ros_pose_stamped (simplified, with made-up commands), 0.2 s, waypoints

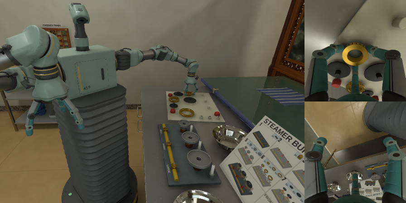R 367 -263 317, 0 0 -100, 0 100 0, 142, tips 0 -82 147, 71 41 147, -71 41 147. L 153 800 27, 0 0 -100, 90 44 0, 60, tips 0 38 146, 33 -19 146, -33 -19 146. Base. Camera 919 -395 641, -63 63 -45, 70 72 2
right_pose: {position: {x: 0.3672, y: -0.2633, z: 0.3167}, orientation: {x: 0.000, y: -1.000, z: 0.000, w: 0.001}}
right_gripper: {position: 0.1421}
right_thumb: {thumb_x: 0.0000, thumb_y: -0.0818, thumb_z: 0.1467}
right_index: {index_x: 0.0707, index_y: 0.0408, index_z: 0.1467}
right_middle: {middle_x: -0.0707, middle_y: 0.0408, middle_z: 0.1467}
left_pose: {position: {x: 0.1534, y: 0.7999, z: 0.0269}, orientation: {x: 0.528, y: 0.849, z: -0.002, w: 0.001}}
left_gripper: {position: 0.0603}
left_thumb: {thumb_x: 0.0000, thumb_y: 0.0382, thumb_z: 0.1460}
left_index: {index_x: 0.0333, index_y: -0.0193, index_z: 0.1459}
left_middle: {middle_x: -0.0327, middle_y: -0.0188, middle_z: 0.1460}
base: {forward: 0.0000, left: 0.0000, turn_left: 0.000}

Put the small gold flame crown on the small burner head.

right_pose: {position: {x: 0.3670, y: -0.2635, z: 0.3168}, orientation: {x: 0.000, y: -1.000, z: 0.000, w: 0.001}}
left_pose: {position: {x: 0.1541, y: 0.7988, z: 0.0410}, orientation: {x: 0.528, y: 0.849, z: -0.002, w: 0.001}}
left_gripper: {position: 0.0453}
left_thumb: {thumb_x: 0.0000, thumb_y: 0.0286, thumb_z: 0.1441}
left_index: {index_x: 0.0200, index_y: -0.0116, index_z: 0.1424}
left_middle: {middle_x: -0.0197, middle_y: -0.0111, middle_z: 0.1425}
